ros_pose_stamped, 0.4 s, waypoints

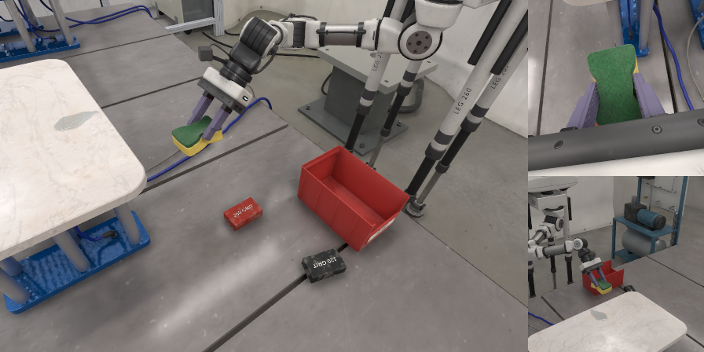R 881 -92 263, 72 6 -70, 10 -99 2, 44. Camera 1128 403 688, -46 -52 -72, -78 62 6
pose: {position: {x: 0.8814, y: -0.0917, z: 0.2627}, orientation: {x: -0.919, y: -0.051, z: -0.390, w: 0.013}}
gripper: {position: 0.0440}

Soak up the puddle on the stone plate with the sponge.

pose: {position: {x: 0.9654, y: -0.1107, z: 0.3273}, orientation: {x: -0.904, y: 0.058, z: -0.422, w: -0.034}}
gripper: {position: 0.0420}
